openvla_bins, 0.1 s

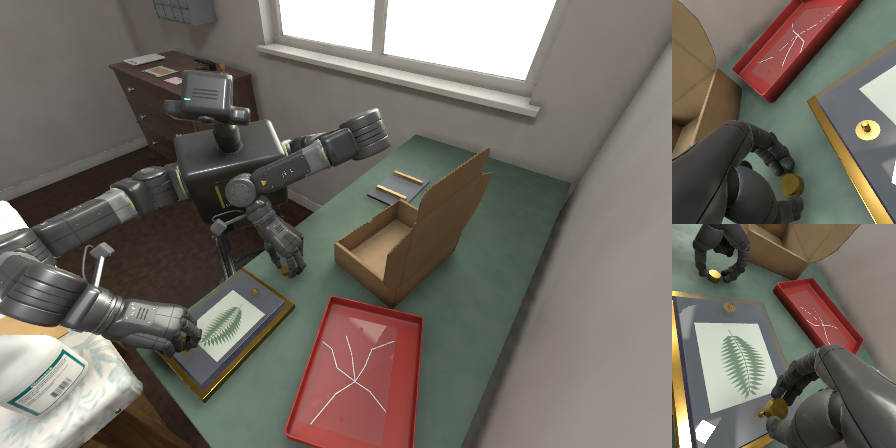R -293 218 569, 1 73 68, 99 -10 8, 17, tips 15 30 124, 23 61 126, 6 62 125, -10 43 56, -22 41 51. L -128 112 773, 1 73 68, -84 -36 40, 29, tips 15 -26 124, 24 -69 125, 6 -69 125, -10 -40 66, -22 -39 59. Base. Camera 605, -1 -73 -68

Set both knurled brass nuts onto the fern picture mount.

128 128 128 128 128 128 6 128 128 128 128 128 128 128 128 128 128 128 128 128 128 128 128 128 128 128 128 128 84 128 128 128 128 128 128 128 128 128 128 128 128 128 128 128 128 128 128
